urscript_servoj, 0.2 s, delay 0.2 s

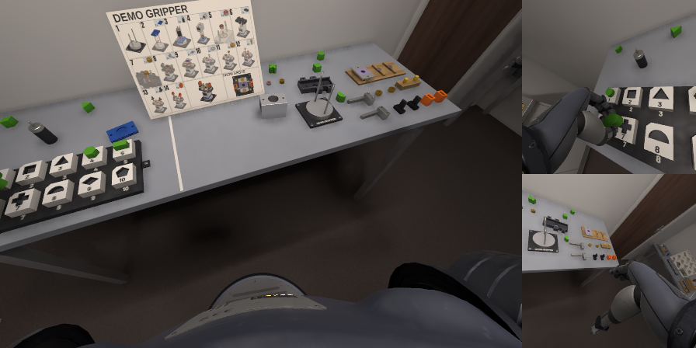R joints 115 97 -68 126 -97 108 -129, 342 -459 308, 0 0 -100, 87 -50 0, 96, tips 15 -12 123, 21 106 124, 4 106 125, -13 107 122, -28 104 102. L joints 70 94 -71 113 56 -77 75, 444 547 112, 0 0 -100, -63 -78 0, 17, tips 15 -30 124, 23 -62 125, 6 -63 126, -10 -43 56, -22 -42 51. Torso joints 627. Base. Camera 119 -10 505, 54 -8 -84, -15 -99 0
servoj([2.0010, 1.6988, -1.1884, 2.2000, -1.6923, 1.8901, -2.2594]) # right
rq_move(0) # right
set_thumb([0.015, -0.012, 0.123]) # right
set_index([0.021, 0.106, 0.124]) # right
set_middle([0.004, 0.106, 0.125]) # right
set_ring([-0.013, 0.107, 0.122]) # right
set_little([-0.028, 0.104, 0.102]) # right
servoj([1.2136, 1.6486, -1.2323, 1.9694, 0.9712, -1.3359, 1.3015]) # left
rq_move(209) # left
set_thumb([0.015, -0.030, 0.124]) # left
set_index([0.023, -0.062, 0.125]) # left
set_middle([0.006, -0.063, 0.126]) # left
set_ring([-0.010, -0.043, 0.056]) # left
set_little([-0.022, -0.042, 0.051]) # left
set_torso([0.627])
set_base([0.000, 0.000, 0.0000])

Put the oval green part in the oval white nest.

servoj([2.0020, 1.7025, -1.1871, 2.2014, -1.6909, 1.8898, -2.2613]) # right
servoj([1.2145, 1.6441, -1.2298, 1.9683, 0.9704, -1.3420, 1.3017]) # left
rq_move(248) # left
set_thumb([0.016, -0.050, 0.117]) # left
set_index([0.022, -0.051, 0.121]) # left
set_middle([0.006, -0.053, 0.122]) # left
set_ring([-0.010, -0.043, 0.055]) # left
set_base([0.000, 0.000, 0.0201])
